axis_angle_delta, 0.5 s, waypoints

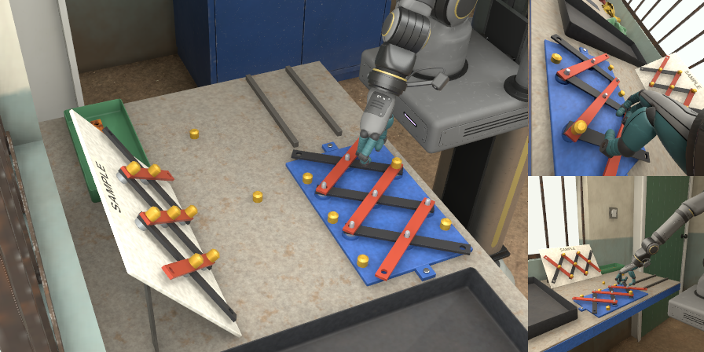R 357 258 52, 0 0 -100, 82 57 0, 16, tips 14 19 91, 14 59 91, 5 36 62. Base. Camera 907 1035 830, -31 -68 -66, -92 40 2

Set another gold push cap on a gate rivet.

position: 10.4 -3.1 -1.7; rotation: -0.13 0.01 0.99 0.5; gripper: 1.6; thumb: 0.0 0.0 0.0; index: 0.1 0.0 0.0; middle: 0.0 0.0 0.0
base: 0.0 0.0 0.0
